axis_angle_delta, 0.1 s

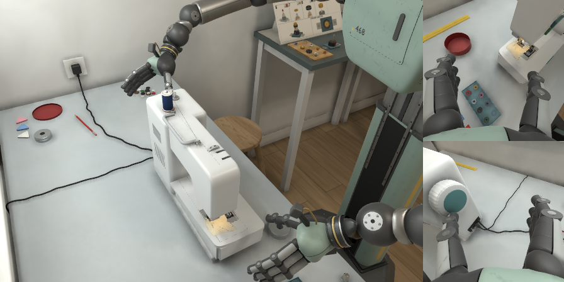R 657 -320 977, 61 61 -50, 71 -70 0, 126, tips 0 -77 145, 23 74 147, 0 74 147, -23 73 146. L 517 262 910, 65 -46 -61, -58 -82 0, 126, tips 0 75 145, 23 -74 147, 0 -74 147, -23 -74 147. Base. Camera 778 636 1553, -26 -73 -63, -95 33 1

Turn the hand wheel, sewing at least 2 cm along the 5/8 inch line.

right position: 3.4 1.7 -1.0; rotation: 0.46 0.11 -0.88 0.5; thumb: 0.0 -1.2 -0.6; index: 0.0 0.0 0.0; middle: 0.0 0.0 0.0; ring: 0.0 0.0 0.0
left position: 0.2 0.1 -0.1; rotation: -0.93 0.36 0.01 0.2; thumb: 0.0 0.0 0.0
base: 0.0 0.0 0.0
